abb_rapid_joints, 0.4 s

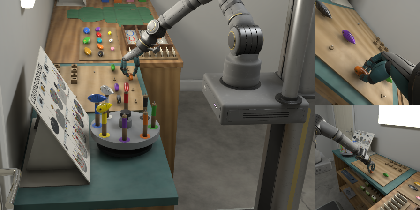R joints 84 52 42 100 -1 16 -60, 430 -307 39, 0 0 -100, 100 1 0, 13, tips 12 25 104, 20 50 106, 5 50 105. Torso joints 582. Base. Camera 619 1561 785, -15 -89 -43, -99 14 5
MoveAbsJ [84.2,52.1,42.1,100.4,-1.0,16.1,-60.5], vmax, fine, tool0;
g_MoveTo 12.5;
Set_thumb [12.5,24.8,104.5];
Set_index [20.2,49.8,105.6];
Set_middle [5.2,50.1,104.8];
Set_torso [581.8];
Set_base [0.0,0.0,0.0];

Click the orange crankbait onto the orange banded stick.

MoveAbsJ [84.6,50.3,42.7,101.0,-0.5,17.1,-59.9], vmax, fine, tool0;
g_MoveTo 0.0;
Set_thumb [13.4,31.3,103.1];
Set_index [19.2,45.9,104.5];
Set_middle [5.1,48.8,104.1];
